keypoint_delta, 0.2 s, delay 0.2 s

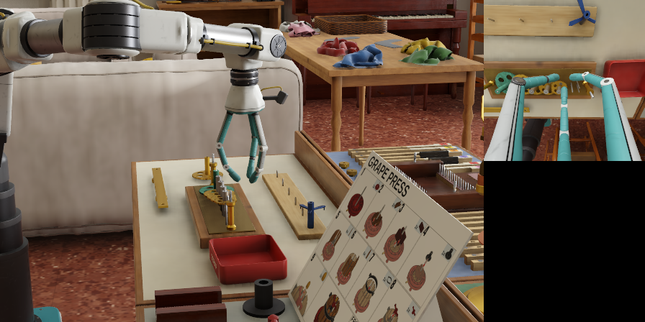R 2 489 1691, 1 100 0, -36 0 -93, 25, tips 0 -19 200, 16 10 200, -17 9 200. Camera 616, 0 26 97, 100 2 0

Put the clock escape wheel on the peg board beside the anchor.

R455507508498501505495501496t500500500i500500500m501500500
